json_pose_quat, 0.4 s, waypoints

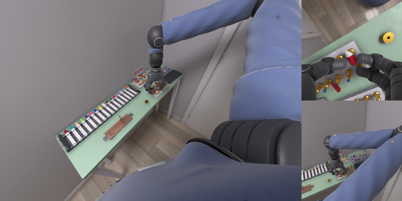R 599 -291 47, 3 -3 -100, 11 99 -3, 18, tips 0 -21 159, 15 20 160, -15 19 160. Base. Camera 125 -39 571, 58 -27 -77, -42 -91 0
{"arm": {"position": [0.599, -0.291, 0.047], "rotation": [0.015, 0.057, 0.998, -0.015], "gripper": 0.018, "thumb": [0.000, -0.021, 0.159], "index": [0.015, 0.020, 0.160], "middle": [-0.015, 0.019, 0.160]}, "base": [0.000, 0.000, 0.000]}

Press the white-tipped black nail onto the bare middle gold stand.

{"arm": {"position": [0.613, -0.303, 0.066], "rotation": [0.014, 0.083, 0.996, -0.014], "gripper": 0.024, "thumb": [0.000, -0.024, 0.159], "index": [0.015, 0.022, 0.160], "middle": [-0.015, 0.022, 0.160]}}
